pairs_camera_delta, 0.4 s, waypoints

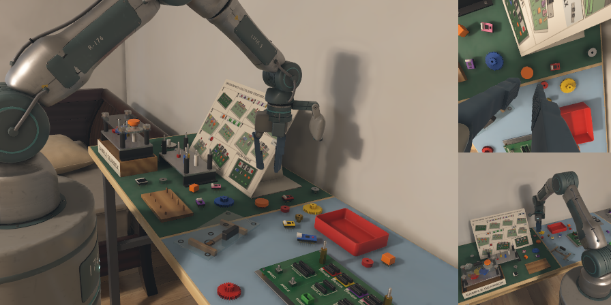R 122 38 1177, -4 94 35, 100 6 -3, 27. Base. Camera 1363, 5 -94 -35

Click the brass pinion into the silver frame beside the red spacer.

position x=+79 y=+72 z=-59 rotation rx=-0.9 ry=+15.0 rz=+6.2
